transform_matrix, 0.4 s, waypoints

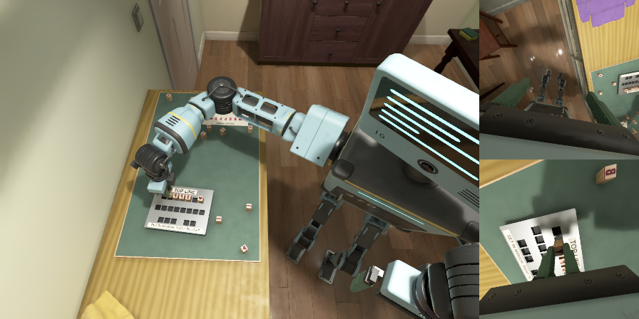R 378 -630 83, 1 0 -100, -90 -43 -1, 17. L 432 10 446, 0 0 -100, 0 -100 0, 110. Base. Camera 596 -184 949, -46 -29 -84, -54 84 0
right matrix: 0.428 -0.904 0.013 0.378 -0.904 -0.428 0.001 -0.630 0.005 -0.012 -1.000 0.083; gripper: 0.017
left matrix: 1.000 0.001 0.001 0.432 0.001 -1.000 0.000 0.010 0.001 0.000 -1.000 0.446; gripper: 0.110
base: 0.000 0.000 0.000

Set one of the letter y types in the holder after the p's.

right matrix: 0.429 -0.903 0.015 0.378 -0.903 -0.429 0.001 -0.630 0.005 -0.014 -1.000 0.055; gripper: 0.000
